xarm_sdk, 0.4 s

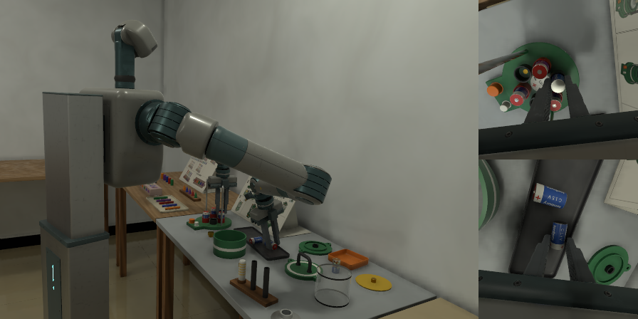R 557 -239 787, 29 -4 -96, 95 -14 29, 31. L 613 130 818, 0 0 -100, 92 -39 0, 25. Base. Camera -546 -1138 1348, 70 70 -16, 71 -70 4
right.set_servo_cartesian([557.1, -238.6, 787.4, 163.1, 0.0, 81.3])
right.set_gripper_position(205)
left.set_servo_cartesian([613.0, 129.7, 818.2, -179.8, 0.2, 67.2])
left.set_gripper_position(166)
base.move(0.0, 0.0, 0.0)

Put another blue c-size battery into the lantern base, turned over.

right.set_servo_cartesian([556.9, -238.2, 783.3, 163.1, 0.0, 81.3])
left.set_servo_cartesian([613.0, 129.5, 818.3, -179.9, 0.2, 67.2])
left.set_gripper_position(0)
